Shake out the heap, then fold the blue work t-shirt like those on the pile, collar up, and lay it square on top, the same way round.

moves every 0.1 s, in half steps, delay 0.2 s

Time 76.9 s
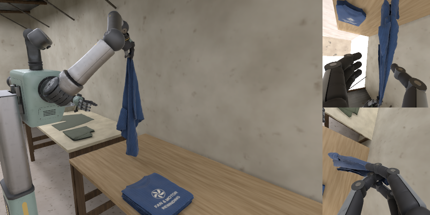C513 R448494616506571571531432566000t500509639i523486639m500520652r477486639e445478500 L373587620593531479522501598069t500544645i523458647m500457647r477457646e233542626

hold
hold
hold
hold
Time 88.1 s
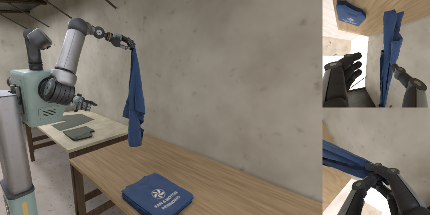C513 R451477624588534534521409536000t500510639i523486639m500520652r477486639e395461528 L373587621593531479522501598069t500544645i523458647m500457647r477457646e234542626

hold
hold
hold
hold
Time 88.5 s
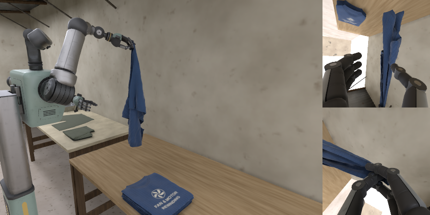C513 R451477624588534534521409536000t500511639i523486639m500521652r477486639e395461528 L373587621593531479522501598069t500544645i523458647m500457647r477457646e233542626

hold
hold
hold
hold
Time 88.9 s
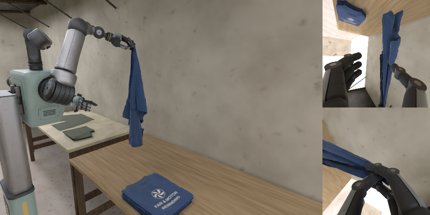C513 R451477624588534534521409536000t500510639i523486639m500520652r477486639e395461528 L373587621593531479522501598069t500544645i523458647m500457647r477457646e234542626

hold
hold
hold
hold
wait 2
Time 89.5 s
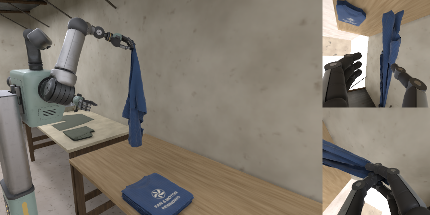C513 R451477624588534534521409536000t500511639i523486639m500521652r477486639e395461528 L373587621593531479522501598069t500544645i523458647m500457647r477457646e234542626

hold
hold
hold
hold
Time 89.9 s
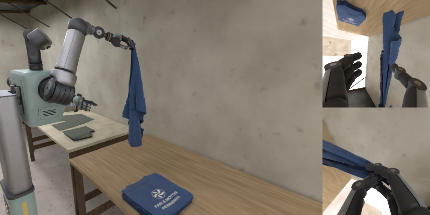C513 R451477624588534534521409536000t500511639i523486639m500521652r477486639e395461528 L373587621593531479522501598069t500544645i523458647m500457647r477457646e234542626

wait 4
L512500493501498498500t500497500i500503500m500503500r500503500
L526500488501494498500t500494500i500506500m500506500r500506500
L541498484499490497500t500490500i500510500m500509500r500510500
L554496479499486497500t500488500i500511500m500511500r500511500
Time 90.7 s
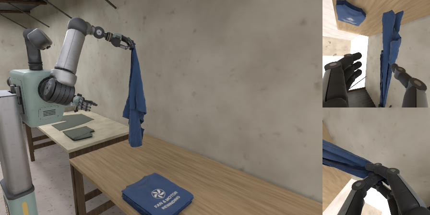C513 R451477624588534534521409536000t500511639i523486639m500521652r477486639e395461528 L375587620593531480521500598067t500543645i523459647m500459647r477459646e236542629

Re499500502 L559496479500484496500t500497500i500502500m500502500r500502500e566494557
L558498476500484496500t500486497i500507499m500508499r500507499e568506552
L556500475498484495500t500498500i500502500m500502500r500502500
L555496477500482496500t500498500i500501500m500501500r500501500
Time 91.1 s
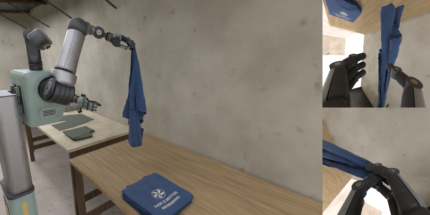C513 R451477624588534534521409536000t500510639i523486639m500520652r477486639e394461528 L386586617595528489511500599049t500534645i523467647m500467647r477467646e250540640

L551498480500480496500t500488497i500507499m500507499r500507499
L546500482499480497500t500500501i500501500m500501500r500501500
L539500483501480498500t500497500i500502500m500502500r500502500
L537498482501478498500t500505502i500499501m500499501r500499501
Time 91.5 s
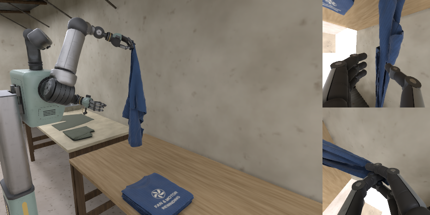C513 R451477624588534534521409536000t500511639i523486639m500520652r477486639e394461528 L398586612597525502498500600035t500525643i523473646m500472646r477473646e268545649

L534500483501478498500
L536500484501478498500
L533500487502478496500e597572497
L531500486502478496500t500501500e601586483
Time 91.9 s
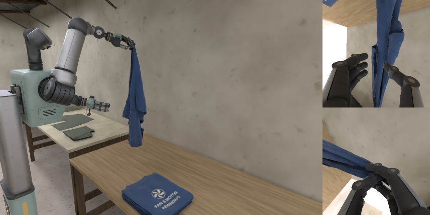C513 R451477624588534534521409536000t500511639i523486639m500521652r477486639e394461528 L407585609596524517483499599039t500528645i523472647m500472647r477472647e287555652

L526502486501478498500
L524502487501480498500e590616445
L518504491502482496500e566606440
L511504494502486496500e544586443
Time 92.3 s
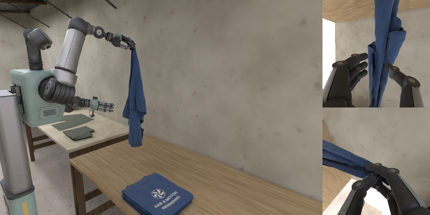C513 R451477624588534534521409536000t500510639i523486639m500520652r477486639e394461528 L413585607593522531468500595040t500529645i523472647m500472647r477472647e307575645

L503502499501490498500e522548466
hold
hold
hold
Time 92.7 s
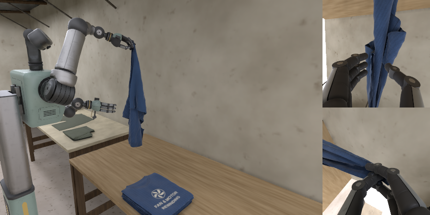C513 R451477624588534534521409536000t500511639i523486639m500521652r477486639e394461528 L415585606590521538461500592040t500530645i523472647m500472647r477472647e313587637

hold
hold
hold
hold
hold
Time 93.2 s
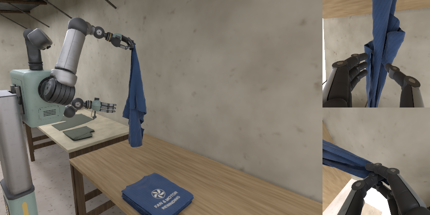C513 R451477624588534534521409536000t500511639i523486639m500521652r477486639e394461528 L415585606590521539461500592040t500530645i523472647m500472647r477472647e313587637

hold
hold
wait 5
L511498496e504502500
L523496498e508504497
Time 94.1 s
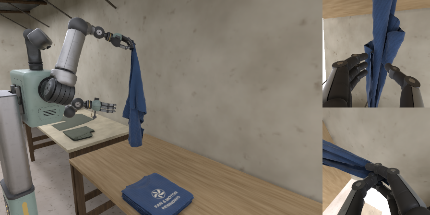C513 R451477624588534534521409536000t500511638i523486639m500521652r477486639e394461528 L415585606590520539461500592040t500530645i523472647m500472647r477472647e313587637

L538494500e508502497
L548494501e507504499
L552494502500502500500e508502497
L552496502
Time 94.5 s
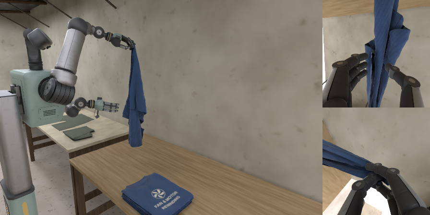C513 R451477624588534534521409536000t500510639i523486639m500520652r477486639e395461528 L423584607590521539460500592040t500530645i523472647m500472647r477472647e315588636

L550496506
L551496509
L549498510
L549502510501502498500
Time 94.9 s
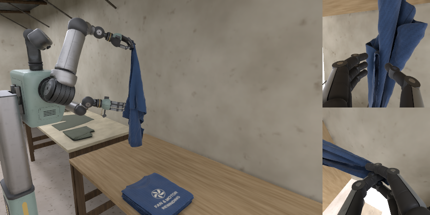C513 R451477624588534534521409536000t500511639i523486639m500521652r477486639e394461528 L435583609590521539460500592040t500530645i523472647m500472647r477472647e318586637

L548504511
L547504513
L536506513
L524506509
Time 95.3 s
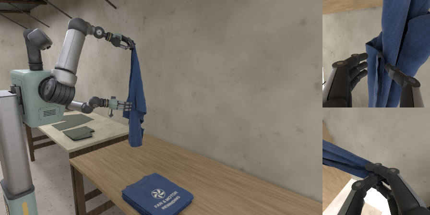C513 R451477624588534534521409536000t500511638i523486639m500521652r477486639e394461528 L445584612590520539461500592040t500530645i523472647m500472647r477472647e321585636

L512502503
L503500499
hold
hold
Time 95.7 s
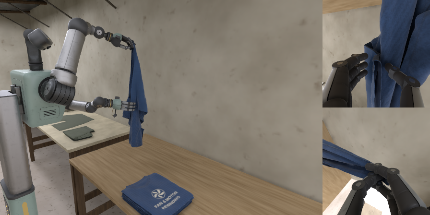C513 R451477624588534534521409536000t500510639i523486639m500520652r477486639e394461528 L449584614590520538461500592040t500530645i523472647m500472647r477472647e322586635

hold
hold
hold
hold
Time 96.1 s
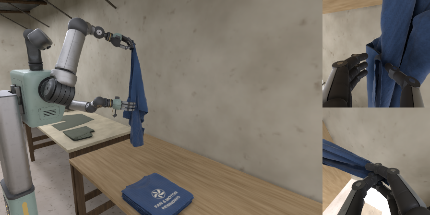C513 R451477624588534534521409536000t500511639i523486639m500521652r477486639e394461528 L449584614590520538461500592040t500530645i523472647m500472647r477472647e322586635

hold
hold
hold
hold
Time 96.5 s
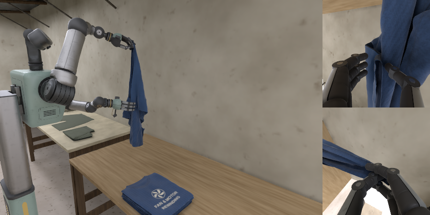C513 R451477624588534534521409536000t500511639i523486639m500520652r477486639e394461528 L449584614590520538461500592040t500530645i523472647m500472647r477472647e322586635

hold
hold
hold
hold
hold
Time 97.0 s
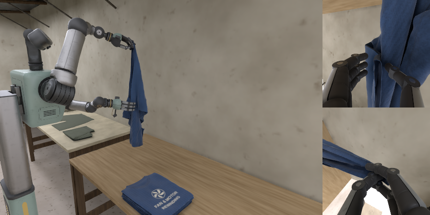C513 R451477624588534534521409536000t500511639i523486639m500521652r477486639e394461528 L449584614590520538461500592040t500530645i523472647m500472647r477472647e322586635

hold
hold
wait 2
L501500494t500497500i500503500m500504500r500503500
L502500490t500494500i500506500m500506500r500505500
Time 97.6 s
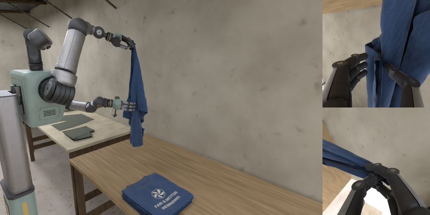C513 R451477624588534534521409536000t500511639i523486639m500520652r477486639e394461528 L449584614590520538461500592040t500530645i523472647m500472647r477472647e322586635

L505502489r500505500
L506502492t500498500i500501500m500501500r500501500
L508502493t500492498i500504499m500505499r500505499
L511504494t500498500i500502500m500502500r500502500
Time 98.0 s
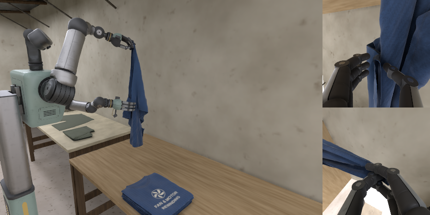C513 R451477624588534534521409536000t500511639i523486639m500520652r477486639e394461528 L450584613590520538461500592030t500525645i523477647m500477647r477476647e324586635

L512504497t500495498i500503499m500503499r500503499
L512502499t500501500i500501500m500499500r500501500
Lm500499500
Lt500502501i500499500m500499500
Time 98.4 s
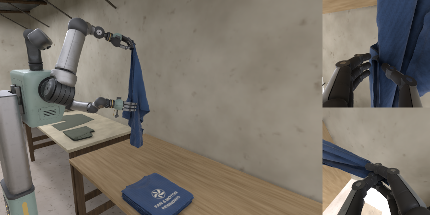C513 R451477624588534534521409536000t500511639i523486639m500521652r477486639e394461528 L453585612590520538461500592023t500521644i523480646m500480646r477479646e326586634

hold
hold
L499502497
hold
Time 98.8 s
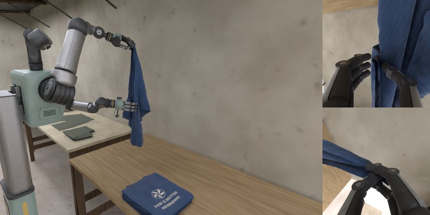C513 R451477624588534534521409536000t500510639i523486639m500520652r477486639e394461528 L453585612590520538461500592026t500523645i523479646m500479646r477479646e326586633

hold
hold
hold
hold
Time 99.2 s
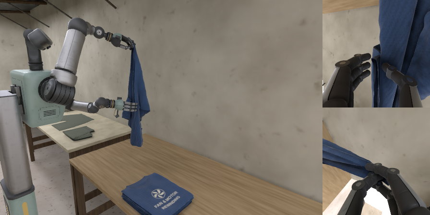C513 R451477624588534534521409536000t500511639i523486639m500521652r477486639e394461528 L453585612590520538461500592026t500523645i523479646m500479646r477479646e326587633

hold
hold
hold
hold
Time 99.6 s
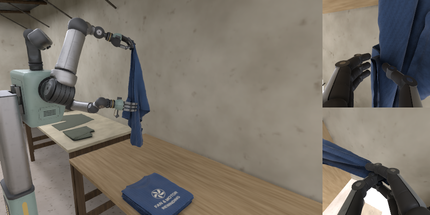C513 R451477624588534534521409536000t500511638i523486639m500521652r477486639e394461528 L453585612590520538461500592026t500523645i523479646m500479646r477479646e326587633

hold
hold
hold
hold
hold
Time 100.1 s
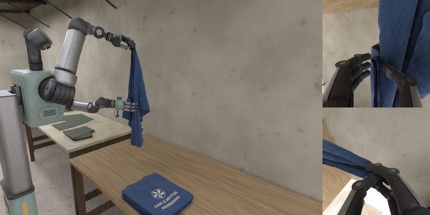C513 R451477624588534534521409536000t500510639i523486639m500520652r477486639e394461528 L453585612590520538461500592026t500523645i523479646m500479646r477479646e326587633

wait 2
Lt500496500i500503500m500503500r500503500
Lt500495500i500504500m500504500r500504500
Li500504500m500504500r500504500
Lt500495500i500504500m500504500r500504500
Lt500495500i500504500m500504500r500504500
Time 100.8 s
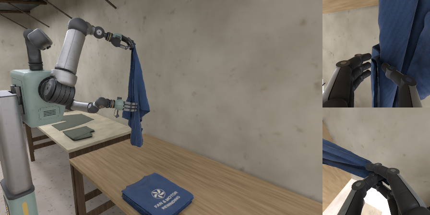C513 R451477624588534534521409536000t500511638i523486639m500521652r477486639e394461528 L453585612590520538461500592021t500520645i523481646m500481646r477482646e326587633

Lt500495500i500504500m500504500r500504500
Lt500495500i500504500m500504500r500504500
Lt500495500i500504500m500504500r500504500
Lt500495500i500504500m500504500r500504500
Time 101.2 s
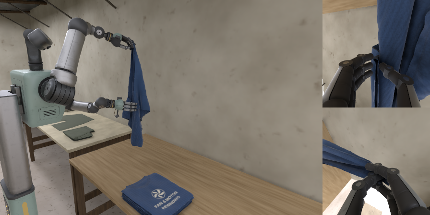C513 R451477624588534534521409536000t500510639i523486639m500520652r477486639e394461528 L453585612590520538461500592011t500515645i523486646m500486646r477487646e326587633

Lt500495500i500504500m500504500r500504500
Lt500495500i500504500m500504500r500504500
Lt500495500i500504500m500505500r500505500
Lt500495500i500505500m500505500r500505500
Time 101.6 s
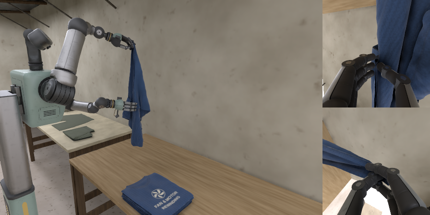C513 R451477624588534534521409536000t500511639i523486639m500521652r477486639e394461528 L453585612590520538461500592002t500509645i523490646m500490647r477491646e326587633

Lt500494499i500505500m500506499r500505500
Lt500498499i500505500m500508499r500505500
Li500505500m500503499r500505500
Lt500489495i500503498m500508496r500504498
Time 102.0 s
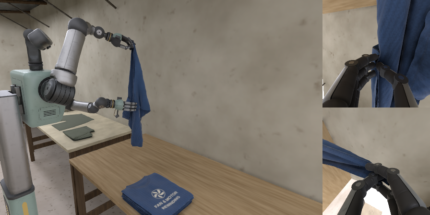C513 R451477624588534534521409536000t500511639i523486639m500521652r477486639e394461528 L453585612590520538461500592000t500508646i523495647m500490648r477496647e326587633

Lt500476487i500508495m500514493r500509494
Lt500467479i500513492m500520490r500514491
Lt500468478i500512493m500523489r500513492
Li500507496r500509495
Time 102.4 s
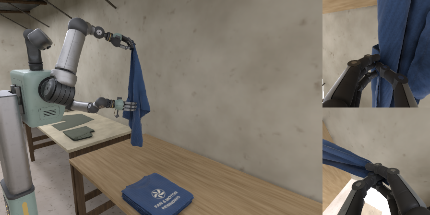C513 R451477624588534534521409536000t500510639i523486639m500520652r477486639e394461528 L453585612590520538461500592000t500504644i523502643m500488649r477502644e326587633

Lt500477483
hold
Li500500501
hold
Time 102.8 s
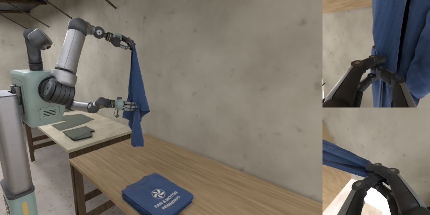C513 R451477624587534534521409536000t500511639i523486639m500521652r477486639e394461528 L453585612590520538461500592000t500497641i523511638m500485649r477509641e326586633

hold
Li500501500m500528488
hold
hold
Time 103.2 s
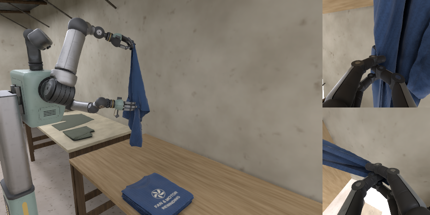C513 R451477624588534534521409536000t500510639i523486639m500520652r477486639e394461528 L453585612590520538461500592000t500497641i523511639m500485649r477509641e326586633

hold
hold
hold
hold
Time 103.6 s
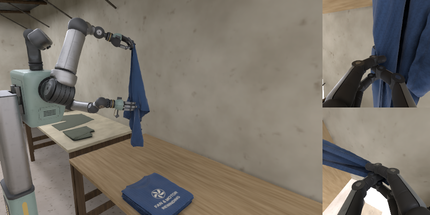C513 R451477624588534534521409536000t500511639i523486639m500520652r477486639e394461528 L453585612590520538461500592000t500497641i523512639m500485649r477509641e326586633

hold
hold
hold
hold
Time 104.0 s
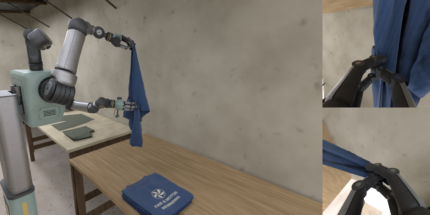C513 R451477624588534534521409536000t500511639i523486639m500521652r477486639e394461528 L453585612590520538461500592000t500497641i523512639m500485649r477509641e326586633

hold
hold
hold
hold
hold
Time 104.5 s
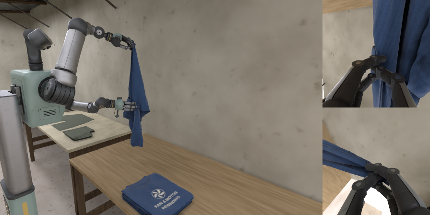C513 R451477624588534534521409536000t500510639i523486639m500520652r477486639e394461528 L453585612590520538461500592000t500497641i523512639m500485649r477509641e326586633

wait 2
L496500498
R501500489496496498500 L490494502500502500500
R503500484493490497500 L483484508501504503500
R507498477490484493500 L474474514500506504500
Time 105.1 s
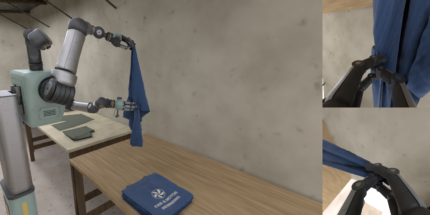C513 R451477624587534535521409536000t500511639i523486639m500521652r477486639e395461527 L453585613590521538461500592000t500497641i523512639m500485649r477509641e325586634

R509500471488478492500 L468466516498510504500r500504498
R510500469487476494500 L465464519498510504500
R509500471487476494500 L463464518499510506500
R509502471486476493500 L463464518499510506500t500478483i500501499m500529487r500502500
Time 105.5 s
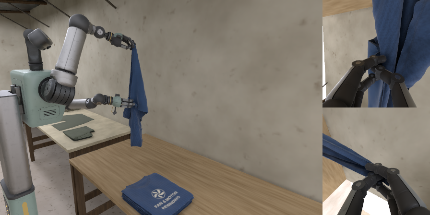C513 R453477619584533543511412546000t500510639i523486639m500520652r477486639e403457515 L447579616591523533466500594000t500495641i523512639m500485649r477512639e315586637

R506502472486474493500 L465468519499512506500t500477483r500501500
R506500472486474493500e556504442 L465466519499512506500m500530487
R509500471486476491500e556508447 L466466517499510506500
R509500471486476493500e549510448 L466466515499510506500
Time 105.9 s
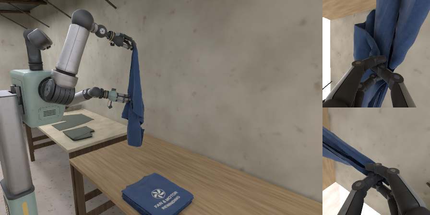C513 R455477614576534555497417556000t500511639i523486639m500521652r477486639e413456502 L439571621593527526473499596000t500496642i523513638m500484650r477514639e309584640

R506500474486476493500e550516450 L468468516499510506500t500478482
R506498474486474493500e556524456 L466466517499510506500
R505500476487476494500e558530461 L466466515499512506500
R506498474488476492500e555530464 L468466516501510507500
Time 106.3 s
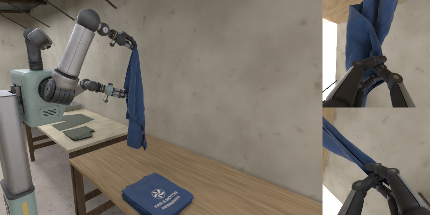C513 R456477609568536564482424562000t500512638i523486639m500521652r477486639e424460491 L432563625593531519480500598000t500496643i523513638m500484650r477514638e305576645

R505500476486476491500e541526464 L469466514501510507500
R505500476486476493500 L470464512499510506500
R502500477486476493500 L469464514499510506500
R500498476489474490500e533526467 L469462514499510506500
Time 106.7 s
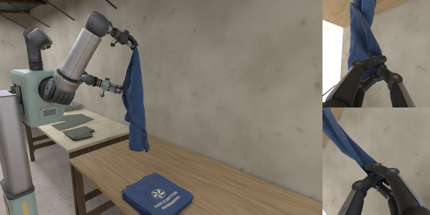C513 R458477604558540571466432565000t500511639i523486639m500520652r477486639e433465483 L425556629593535512487499599000t500495643i523513638m500484650r477514638e301567649

R502500477492474489500e540534470 L470462512499510506500
R504502478493476488500e536534470 L473466510502510505500
R502504477493474488500e526530468 L473464511502510505500
R499504478493474488500 L471464511500510504500
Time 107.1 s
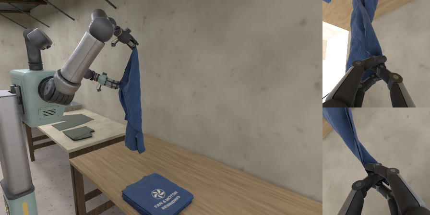C513 R458477600547542578450440563000t500511638i523486639m500521652r477486639e440472476 L419547632592540505494500600000t500495643i523513638m500484650r477514638e297559652

R499502478493476488500 L471462511500508504500
R499502479493474488500 L472462509502510505500
R499504479492474489500 L473462511501510507500e481454507
R499506479492476489500 L475464510499508506500e480452506
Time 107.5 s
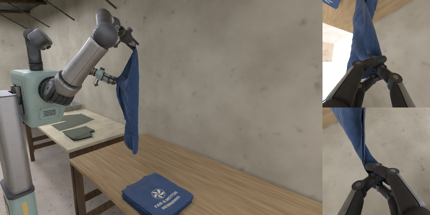C513 R459477596536543583433450555000t500511638i523486639m500521652r477486639e444477469 L413539635590543499501499600000t500496643i523513638m500484650r477514638e294553653

R499506479493476488500e524530487 L473464510500508504500e479456503
R499504479494474489500 L472464507502510505500e481454502
R500506480493474488500 L473462510502510505500e476454500
R499508479493476488500 L476464509502510505500e480454500
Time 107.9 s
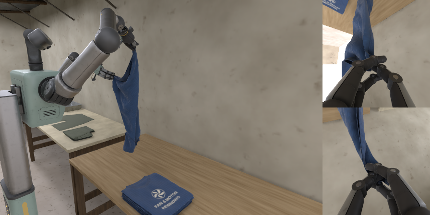C513 R459478592523545586420459543000t500511638i523486639m500520652r477486639e448483465 L408531637588546493508499600000t500495643i523513638m500483650r477514638e289542654

R499506479493474488500e503508493 L474460508500510504500e481452498
R499506479493474488500 L474460508500510504500e484456497
R499508479493474488500 L476462509502508505500e486454496
R500508480493476488500 L476462509501508507500e489452495
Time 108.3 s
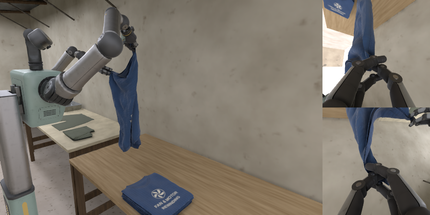C513 R459480588511549587410469529000t500512638i523486639m500521652r477486639e449486462 L403522639586550487515499599000t500496643i523513638m500484650r477514638e285533654

R500508480492476489500 L477460507501510507500e492452494
R498508481494474489500 L477462507502508505500e494458493
R498508481496474489500 L477460507502508505500e497456492
R500510480496474489500 L477460507502508505500e498454490
